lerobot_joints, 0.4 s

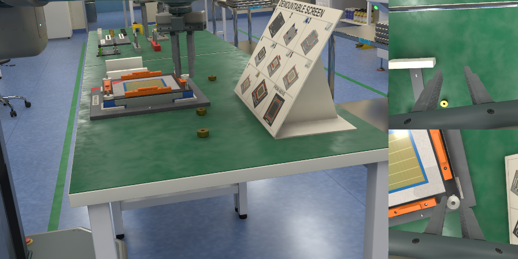R joints 87 33 -91 120 -93 89 21, 502 -111 89, 0 0 -100, 91 -40 0, 26. L joints 92 76 -90 118 -89 91 -43, 482 451 130, 0 0 -100, 99 11 0, 47. Torso joints 662. Base. Camera 299 -1424 385, 15 93 -33, 98 -19 -7
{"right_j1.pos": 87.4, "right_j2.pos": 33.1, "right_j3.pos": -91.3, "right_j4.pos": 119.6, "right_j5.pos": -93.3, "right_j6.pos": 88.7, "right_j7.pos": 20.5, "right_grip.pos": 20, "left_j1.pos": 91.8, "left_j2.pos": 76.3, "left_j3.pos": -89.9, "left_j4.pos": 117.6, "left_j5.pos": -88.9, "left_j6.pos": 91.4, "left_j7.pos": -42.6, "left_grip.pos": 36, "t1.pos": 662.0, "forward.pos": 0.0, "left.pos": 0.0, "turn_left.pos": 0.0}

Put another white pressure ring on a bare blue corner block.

{"right_j1.pos": 86.3, "right_j2.pos": 32.6, "right_j3.pos": -91.9, "right_j4.pos": 118.9, "right_j5.pos": -94.7, "right_j6.pos": 88.1, "right_j7.pos": 20.4, "right_grip.pos": 0, "left_j1.pos": 91.8, "left_j2.pos": 76.3, "left_j3.pos": -89.8, "left_j4.pos": 117.6, "left_j5.pos": -88.9, "left_j6.pos": 91.4, "left_j7.pos": -42.5, "left_grip.pos": 36, "t1.pos": 662.0, "forward.pos": 0.0, "left.pos": 0.0, "turn_left.pos": 0.0}
